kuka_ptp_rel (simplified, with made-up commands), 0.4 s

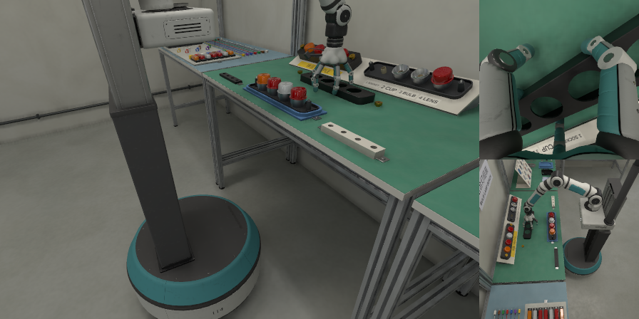R joints 2 60 84 0 36 -2, 658 -25 822, 0 0 -100, 100 0 0, 132, tips 0 -67 149, 64 -28 149, 44 63 148, -44 63 148, -64 -28 149. Torso joints 771. Base. Camera -92 -882 1167, 31 79 -53, 92 -40 -6

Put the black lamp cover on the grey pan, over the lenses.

PTP_REL {A1 0.03, A2 -5.84, A3 4.21, A4 0.00, A5 1.61, A6 -0.03}
GRIP(116.2)
